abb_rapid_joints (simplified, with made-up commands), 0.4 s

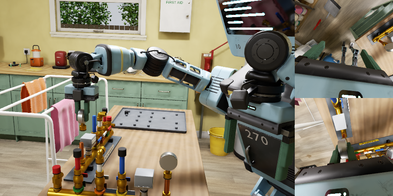R joints -33 147 49 49 -56 89 135, 643 -406 238, 0 0 -100, -78 62 0, 20. L joints 134 39 -72 96 -74 115 -118, 487 210 323, 0 0 -100, 0 -100 0, 110. Torso joints 383. Base. Camera 904 504 556, -49 -83 -25, -86 50 4
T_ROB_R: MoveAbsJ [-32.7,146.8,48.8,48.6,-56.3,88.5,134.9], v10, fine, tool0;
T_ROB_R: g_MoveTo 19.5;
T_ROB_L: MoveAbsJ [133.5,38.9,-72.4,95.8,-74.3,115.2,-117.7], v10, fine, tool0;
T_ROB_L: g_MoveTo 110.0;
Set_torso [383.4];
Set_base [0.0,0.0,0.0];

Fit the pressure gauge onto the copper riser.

T_ROB_R: MoveAbsJ [-38.7,146.4,55.3,48.6,-61.8,86.6,137.1], v100, fine, tool0;
T_ROB_R: g_MoveTo 8.7;
T_ROB_L: MoveAbsJ [133.5,39.0,-72.4,95.9,-74.3,115.2,-117.8], v10, fine, tool0;
